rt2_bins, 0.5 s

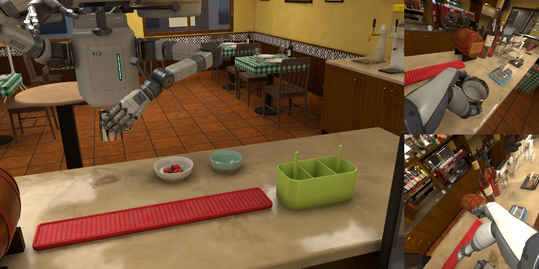R 458 -123 499, 72 50 -48, 47 -86 -19, 96, tips 15 -12 123, 21 106 124, 4 106 125, -13 107 122, -28 104 102. L 426 -12 187, -26 -71 -65, -93 37 -3, 60, tips 15 -11 124, 21 -84 125, 4 -87 125, -12 -84 121, -27 -81 110. Camera 1588 -3 559, -90 23 -36, 26 97 -3

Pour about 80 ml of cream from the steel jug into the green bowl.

0 128 128 128 128 128 128 0 128 128 128 128 128 128 128 128 128 128 128 128 128 128 128 148 221 139 135 96 182 136 128 128 128 128 128 128 128 128 128 128 128 128 128 128 128
